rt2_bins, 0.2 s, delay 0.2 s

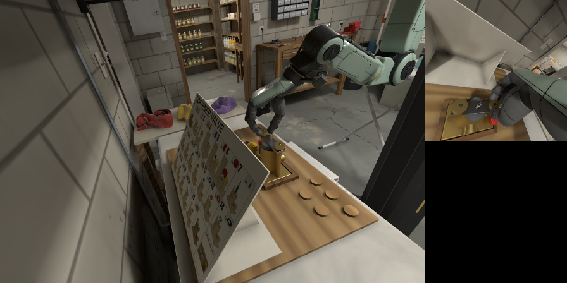R 484 213 156, 3 0 -100, 100 -5 3, 16, tips 15 39 147, 32 72 149, 7 76 150, -13 51 68. Base. Camera 499 752 476, 24 -80 -55, -97 -20 -13

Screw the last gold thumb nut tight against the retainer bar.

0 128 128 128 128 128 128 211 128 127 127 128 129 128 128 130 128 128 128 128 128 128 128
